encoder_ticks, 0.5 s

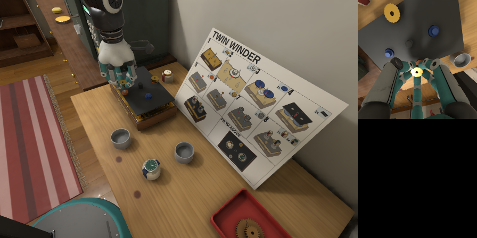R joints -34 46 109 1 24 -166, 464 274 119, 0 1 -100, -95 -32 0, 20, tips 0 -19 146, 17 -6 146, 10 13 146, -11 15 146, -18 -6 146. Torso joints 861. Camera 396 -240 505, 33 57 -76, 89 -45 5
1664,2576,3291,2061,2322,160,20,0,-19,146,17,-6,146,10,13,146,-11,15,146,-18,-6,146,861

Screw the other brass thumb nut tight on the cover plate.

1671,2585,3294,2058,2310,155,5,0,-14,143,9,-3,142,5,7,142,-5,8,142,-10,-3,142,861
